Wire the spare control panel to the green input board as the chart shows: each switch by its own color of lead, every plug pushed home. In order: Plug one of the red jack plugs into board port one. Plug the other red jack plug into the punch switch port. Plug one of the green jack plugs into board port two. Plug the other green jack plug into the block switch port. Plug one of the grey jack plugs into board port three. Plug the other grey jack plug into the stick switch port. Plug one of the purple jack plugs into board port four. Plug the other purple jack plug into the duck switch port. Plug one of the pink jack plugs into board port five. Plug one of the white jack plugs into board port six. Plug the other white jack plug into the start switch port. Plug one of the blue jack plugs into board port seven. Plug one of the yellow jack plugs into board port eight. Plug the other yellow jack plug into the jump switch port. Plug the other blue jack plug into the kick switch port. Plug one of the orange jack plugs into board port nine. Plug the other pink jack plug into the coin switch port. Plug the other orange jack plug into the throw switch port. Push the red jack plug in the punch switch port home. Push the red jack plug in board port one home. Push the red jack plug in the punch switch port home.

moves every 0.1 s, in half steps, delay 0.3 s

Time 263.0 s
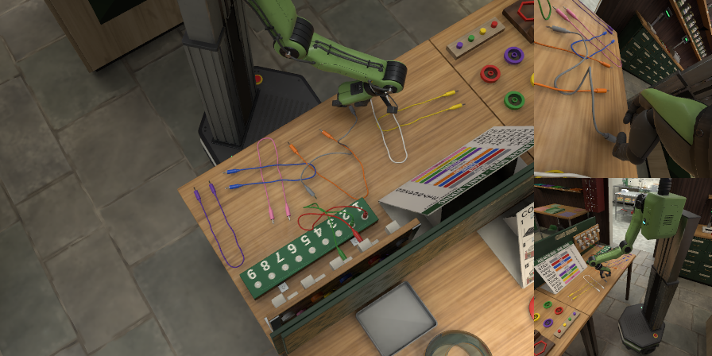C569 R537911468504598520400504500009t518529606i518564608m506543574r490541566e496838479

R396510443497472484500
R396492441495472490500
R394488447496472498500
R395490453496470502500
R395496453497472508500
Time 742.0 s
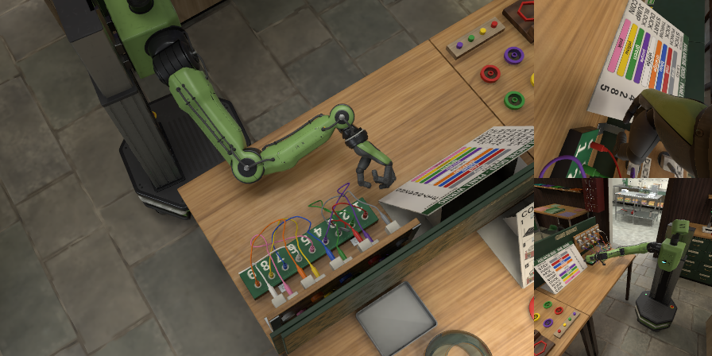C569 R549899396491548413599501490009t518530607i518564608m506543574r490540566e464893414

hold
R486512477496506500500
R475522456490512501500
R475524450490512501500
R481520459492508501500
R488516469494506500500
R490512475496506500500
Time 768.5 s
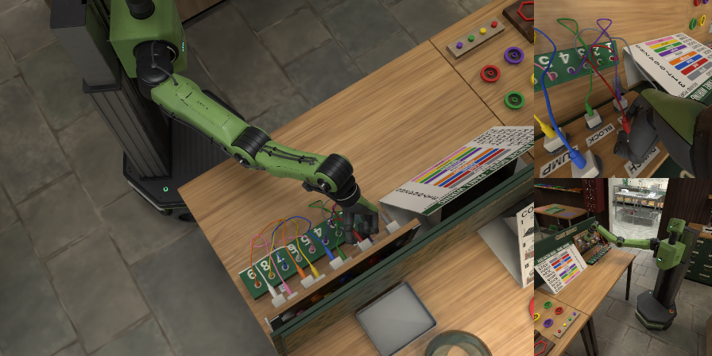C569 R533867351504551414565564541007t517531606i518563608m507543571r490540565e469863414

hold
hold
hold
hold
hold
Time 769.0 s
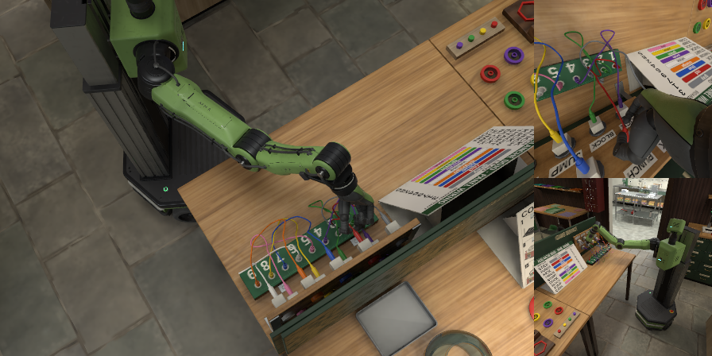C569 R531867356501550413563567540009t517530606i518564608m506543574r490540566e469868414

R502500504t500504500i500496500
Ri500495500
Rt500504500i501495500
R502498502i501495500
Ri501495500
R500498500t500502500i500495500
R500500498t500502500i500495500
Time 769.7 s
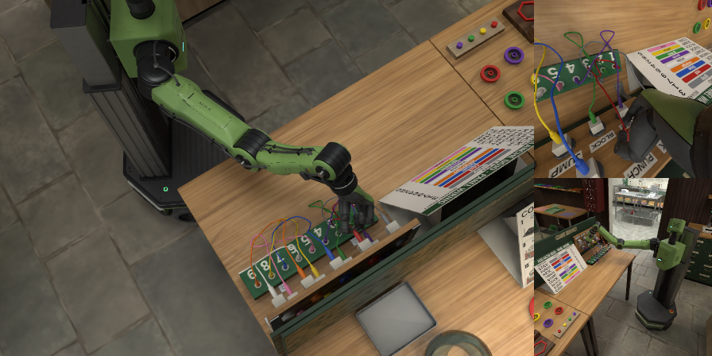C569 R531867356501550414563567540002t517534606i518559608m506543574r490540566e469868414

R502500496t500503500i500498500
R502500494500500498500t501502498i501496497
R502500494t501510494i502489492m500500498r500501498
R503500492t502517489i504483487m500500497r500500497
R504498494t502520488i503481486m500500497r500500497
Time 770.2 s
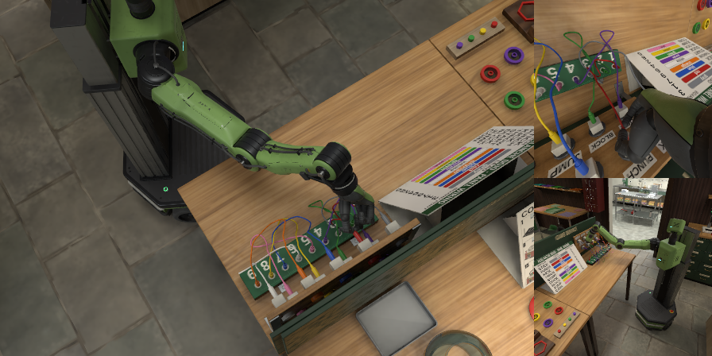C569 R531867356502550414563566540000t518536607i519555609m506543574r490540566e469868414

R506500494500500498500m500500497r500500497
R505502492m500500497r500500497
R505502490t502520487i504480486m500500497r500500497
R503502488m500500497r500500497
hold
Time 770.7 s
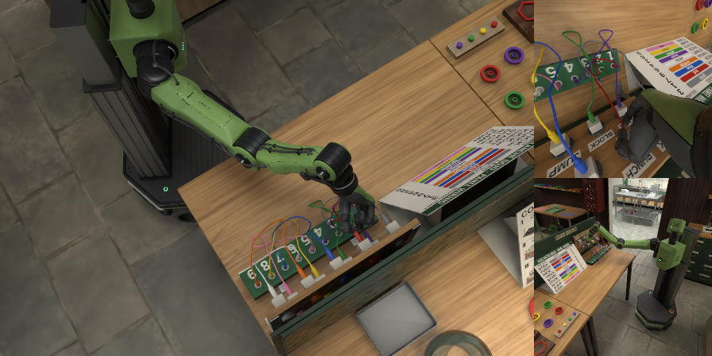C569 R531867356502551414564566540000t518536606i519554608m506543570r490540562e469867414

R503502486m500500497r500501498
hold
hold
R501502484m500501498r500501499
R501504482
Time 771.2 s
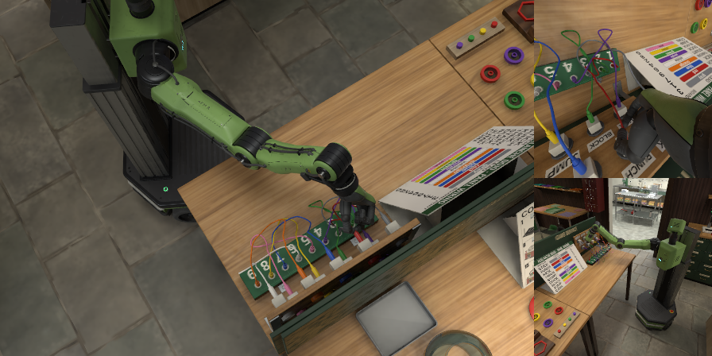C569 R532867355502551414564566540000t519536606i519554608m507543565r490541558e469867414

R499504482
R499504480r500501499
hold
R501502480
R503502480
R503504480
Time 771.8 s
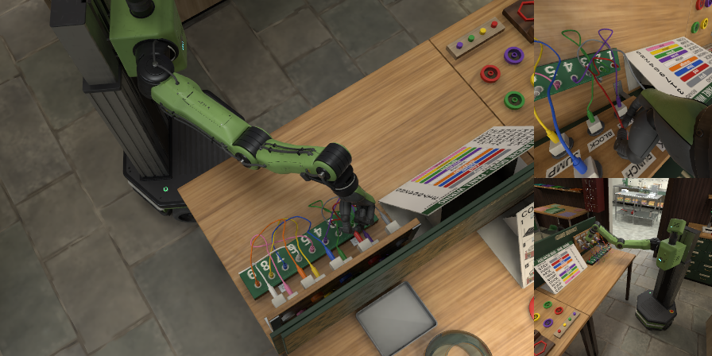C569 R532867355502550414564566540000t519536606i519554608m507544563r490543556e469867414

hold
hold
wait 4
R503504480
hold
R503504482
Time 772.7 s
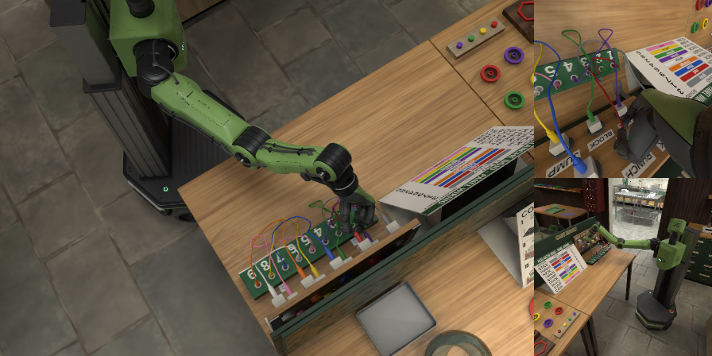C569 R532867355502550414564566540000t520536606i519554607m507544563r490543556e469867414

R501504488
R499502492500500500500
R498502496
R498500500
R496500504500500500500
R496498506t501521486m500501500
R494498506t501522485i504480485
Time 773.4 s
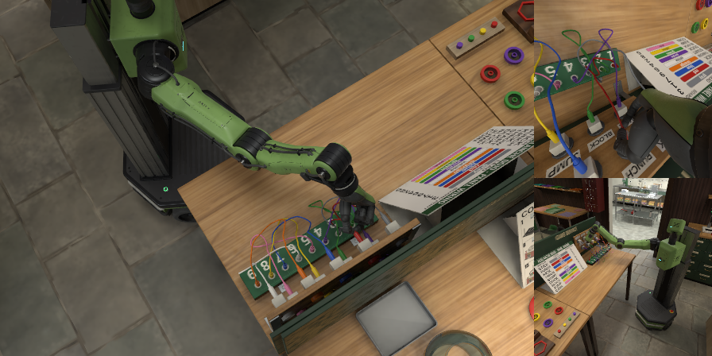C569 R532867355502550414564566540000t519536607i519554608m507544563r490543556e469868414

R496496506500500500500
R496498506t502522485i504479484
hold
hold
hold
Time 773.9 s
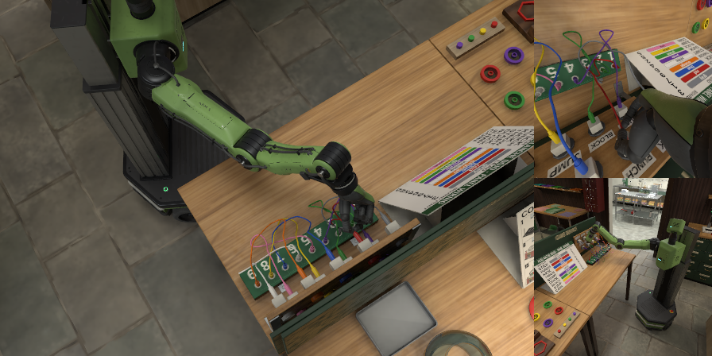C569 R531867356502550413563566540000t518536607i519554609m507545563r490543556e469868414

hold
hold
hold
hold
hold
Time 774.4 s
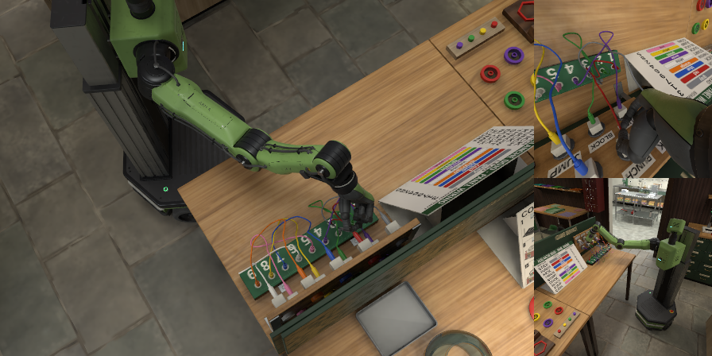C569 R531867357502550414563566540000t517537607i519552609m507545563r490543556e469869415

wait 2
Rt502514492i502487491
R498500500t500503499i500497499
Rt500499500i500501500
R498502498500500500500t500497500i500503500
R501502490t500495500i500504500
R505502486502500498500t500494500i499508500m500499502r500499502
R507500486t501494500i499509499m500499505r500499505
R507498490t501497499i499507499m500500506r500497506
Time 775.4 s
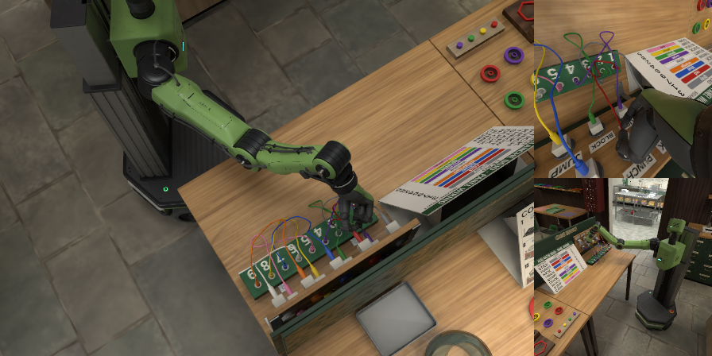C569 R531867356501550414563567540000t517535607i519554609m507545563r490543556e469869414

R506498494500500498500m500500506r500498506
Rt500501500m500500505r500499505
R500500500500500500500m500499504
R500500500m500499503r500500502
hold
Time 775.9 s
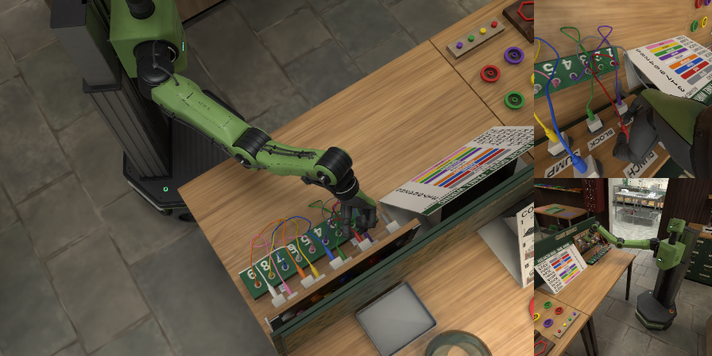C569 R532867353502551414564565540010t518529606i518564608m507544570r490540563e469866414

hold
Rt500504500i500496500
Rt500505500i500495500
Ri500495500
Ri501495500
Rt500497500i501495500
Rt500500498i500497498
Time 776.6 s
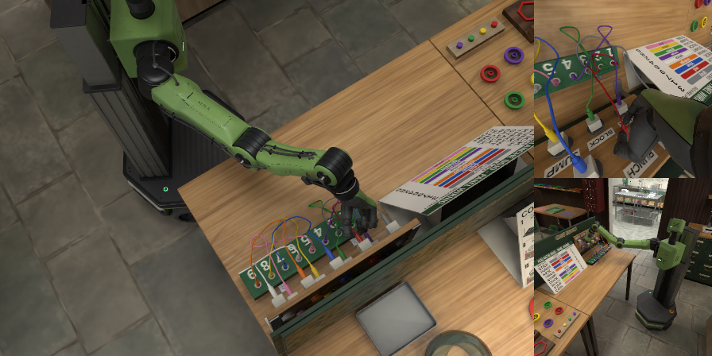C569 R532867353502551414564565540003t517534607i518560608m507543574r490540566e469866414

Rt501510494i501491494m500500498r500501498
Rt502518490i503486490m500500497r500500497
Rt503519489i504484488m500500497r500500497
Rt503520488i504481487m500500497r500500497
Rt502516491i503484490m500500497r500500497
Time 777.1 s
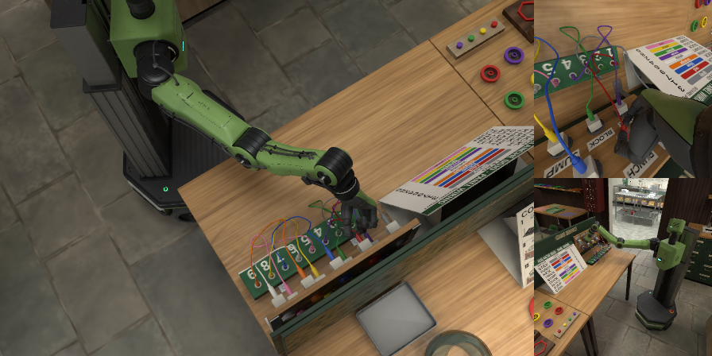C569 R532867353502551414564565540001t517534606i518557607m507543574r490540565e469866414

Rt501512494i502488493m500500497r500500497
Rt501509496i501491495m500500497r500500497
R498498502m500500497r500501497
R500498504t502511494i498490493m500500497
R500498504t502509495i501491494m500500497r500501498
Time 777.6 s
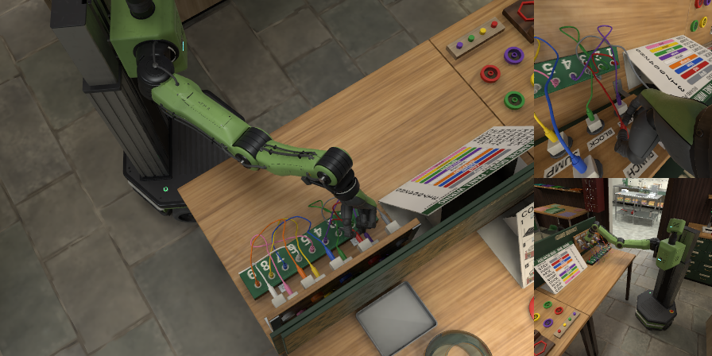C569 R532867353502551414564565540000t518535606i523556608m507543568r490540560e469866414

R498496504t502509495m500501498r500501499
R498496506
Rt502511494i502489493m500501499r500501499
Rt503513493i503487492
Rt503515491i503485490
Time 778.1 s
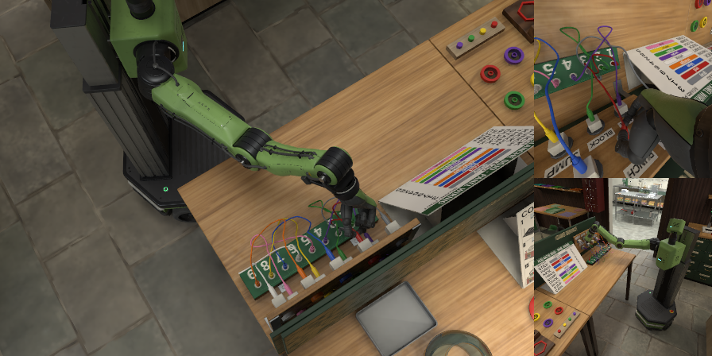C569 R532867353502551414564565540001t517535606i518557608m507544564r490542556e469866414

Rt503517490i504483489
Rt503519488i504482487
Rt503520487i504481486
hold
R496496506
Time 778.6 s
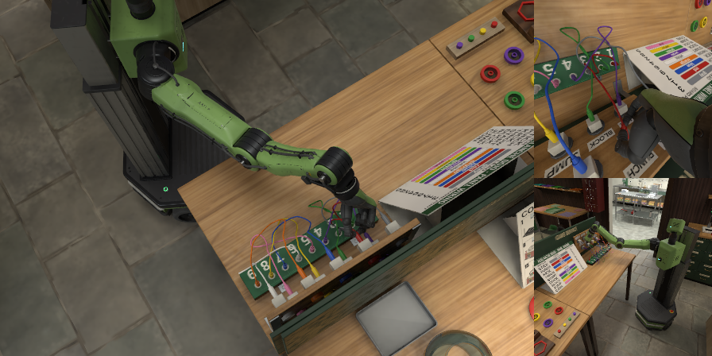C569 R532867354502551414564565540001t517535606i519557608m507545563r490543556e469866414

hold
hold
R497496508
hold
hold
R498496504t503515491i503485490
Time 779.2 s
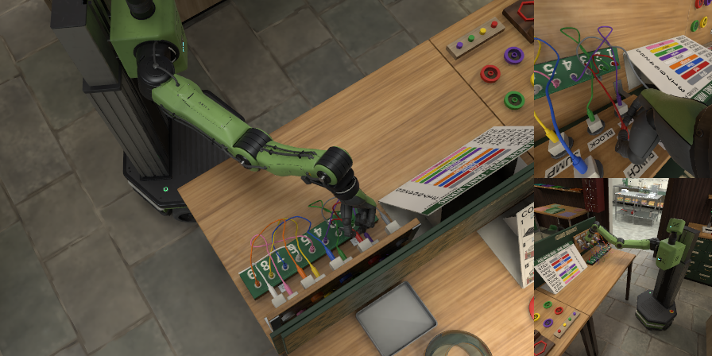C569 R532867354502551414564565540001t517535607i519557609m507545563r490543556e469866414

R500498502t501505497i501494497
Rt500499500i500501500
R502496502t500498500i500502500
R504486506502498496500t500496500i499504500
R507474514502500494500t500496500i499504500
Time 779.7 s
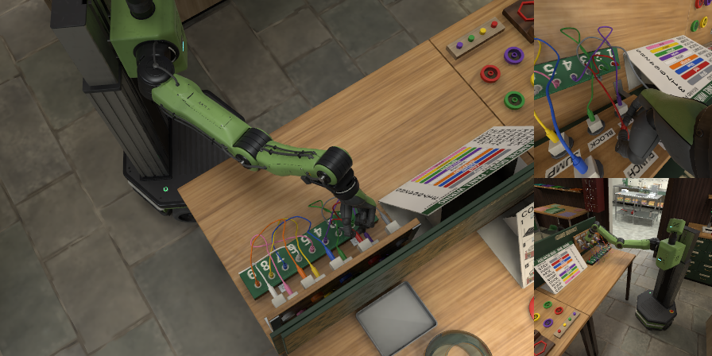C569 R532867354502551414564565540001t517535606i519557609m507545563r490543556e469866414

R503460522503500492500i499505499m500499505r500498504
R496446528505500492500t501499500m500499506r500497506
R486440535506500494500m500500506r500498508
R482444537504500494500m500500506
R488466525m500500505r500500504
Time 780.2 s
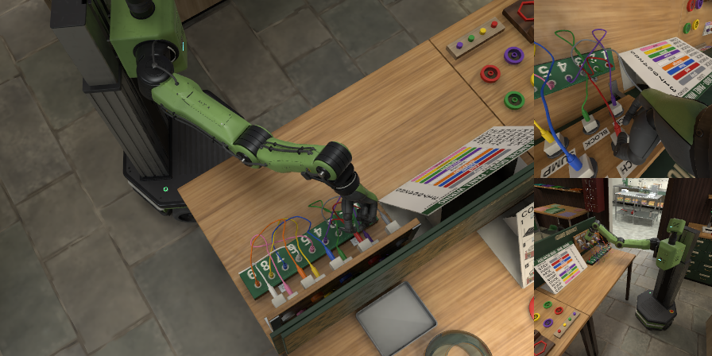C569 R533862356504552415567562541008t517530607i518562609m507544564r490542557e470864415

R495488510502500500500
hold
hold
R515482539487500485500t500496500i500504500
R527468580474498468500t499488501i499512499m499500501
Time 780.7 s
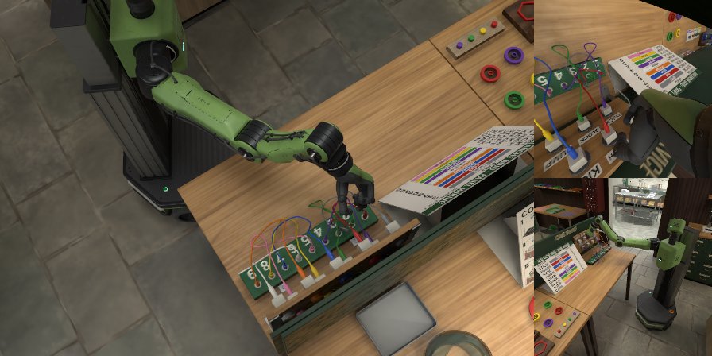C569 R530851363507555417569558544009t518529607i518564608m507544573r490540565e471860417

R525468611471494460500t497485507i498519509
R513476615475490458500t497484513i498518514
R497484612481488459500t498488512
R489492603488486465500t499493506
R490496567493490478500t500497502
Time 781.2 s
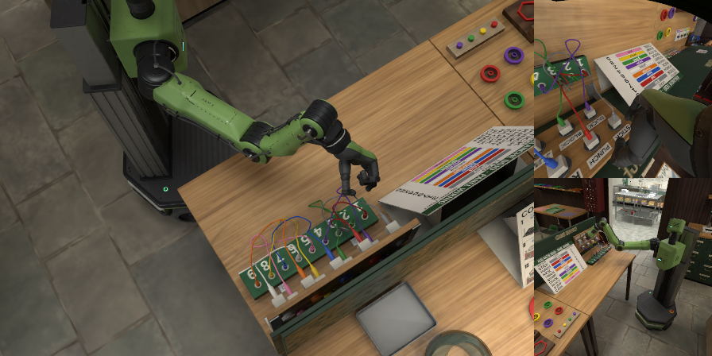C569 R536845380520537409580547537031t516516612i516581614m506544574r490540566e473876422

hold
Rt501499500
hold
hold
hold
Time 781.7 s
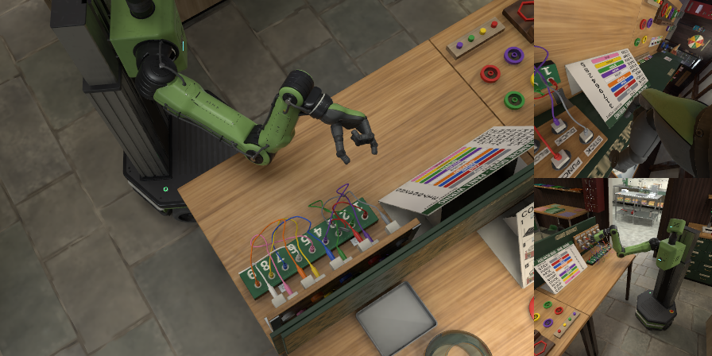C569 R535843398534523409585533540044t514506621i515588622m506544574r490540566e473886426

hold
R500500500
hold
hold
hold
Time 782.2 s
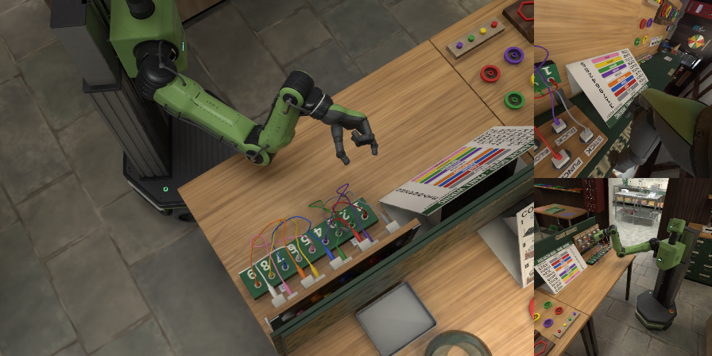C569 R535843397534524409585533540045t515506621i515588622m506544574r490540566e473886426

hold
hold
hold
hold
hold
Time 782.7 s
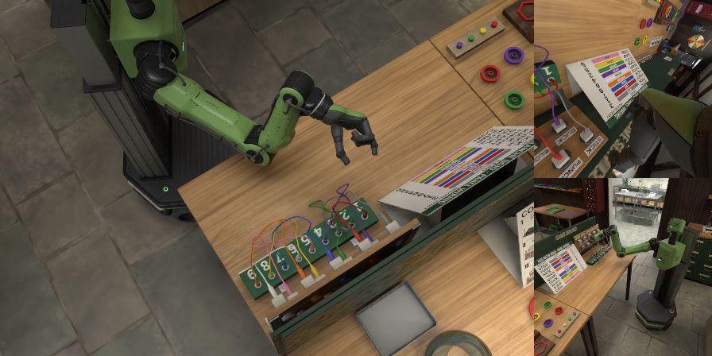C569 R535843397534524409585533540045t515506621i515588622m506544574r490540566e473886426

done
